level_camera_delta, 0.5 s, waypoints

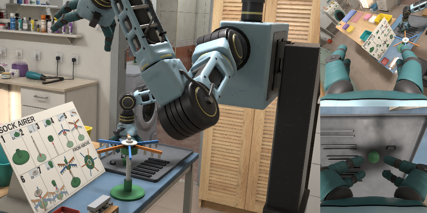R -109 562 1563, 1 100 0, -91 1 42, 35, tips 19 -25 110, 19 26 110, -19 26 111, -19 -26 110. L -180 52 996, -42 56 71, 90 33 27, 112, tips 19 66 131, 19 -66 131, -19 -66 131, -19 66 131. Base. Camera 614, 1 22 97, 100 -5 0

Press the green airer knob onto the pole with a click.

R499542499500501501494t500502499i500497499m500496497r500502499 L500500500 B500500500
